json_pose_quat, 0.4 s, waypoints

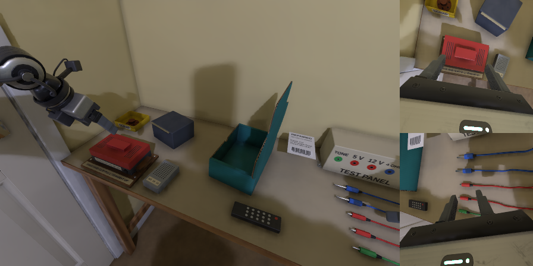R 479 -246 84, 43 42 -80, 34 -90 -28, 42. L 377 470 165, 49 2 -87, 3 -100 0, 88. Base. Head 26 36. Camera 119 38 445, 73 36 -59, 44 -90 0
{"right": {"position": [0.479, -0.246, 0.084], "rotation": [0.186, -0.940, -0.130, -0.255], "gripper": 0.042}, "left": {"position": [0.377, 0.470, 0.165], "rotation": [0.005, -0.967, -0.016, -0.254], "gripper": 0.088}, "base": [0.000, 0.000, 0.000], "head": [0.455, 0.629]}

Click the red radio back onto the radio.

{"right": {"position": [0.479, -0.245, 0.083], "rotation": [0.179, -0.941, -0.131, -0.255]}, "left": {"position": [0.337, 0.469, 0.202], "rotation": [0.004, -0.967, -0.016, -0.253]}, "head": [0.459, 0.625]}
